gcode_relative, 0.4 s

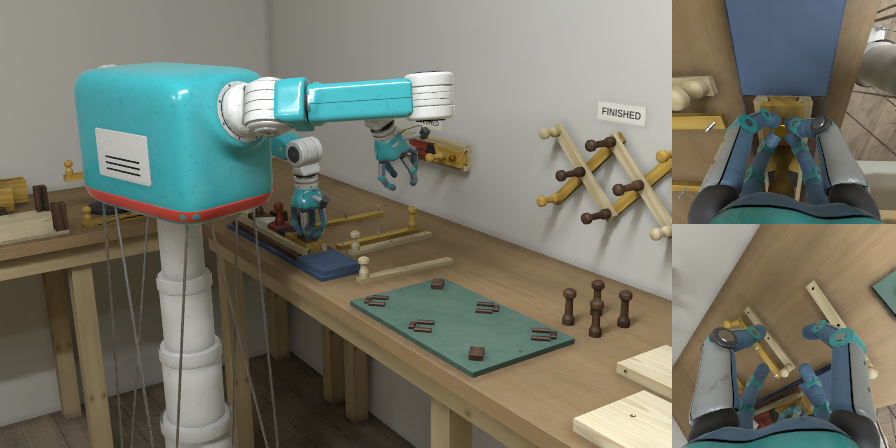R 454 -283 1061, 47 -1 -88, -85 24 -46, 55, tips 0 -34 123, 35 0 123, 0 35 123, -34 0 123. L 338 -73 906, 2 0 -100, -87 -49 -2, 9, tips 0 9 121, 14 0 122, 0 -13 123, -9 0 121. Base. Camera -1044 -1477 1519, 70 66 -29, 68 -73 -3

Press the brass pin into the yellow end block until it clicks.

T1 G91 G1 X0.0 Y0.0 Z0.0 A0.0 B0.0 C0.0 S55.6
T2 G91 G1 X-0.2 Y0.3 Z-1.5 A0.0 B0.0 C0.0 S11.8
T2 M100 (thumb) 0.0 39.2 39.1
T2 M100 (index) 48.0 0.0 62.0
T2 M100 (middle) 0.0 -48.9 65.0
T2 M100 (ring) -44.1 0.0 59.0
